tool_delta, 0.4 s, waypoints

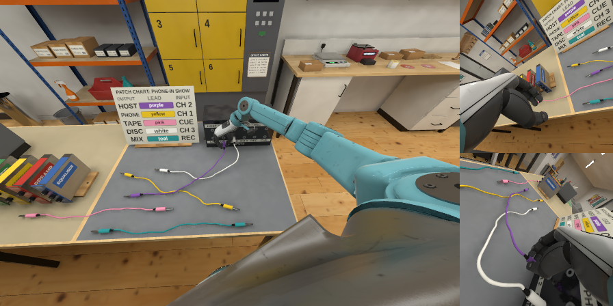R -29 520 513, 0 100 5, -100 0 -7, 7, tips 15 35 124, 24 57 125, 7 57 125. L -533 328 76, 0 100 -1, 47 -1 -88, 24, tips 15 -28 124, 24 -67 126, 7 -66 125. Base. Head -28 48. Camera 1450, 0 75 66, 100 0 0

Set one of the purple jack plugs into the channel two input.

R494501498500500500493t503524490i498490496m499488494 L500500500500500500501t500500500i500500500m500500500
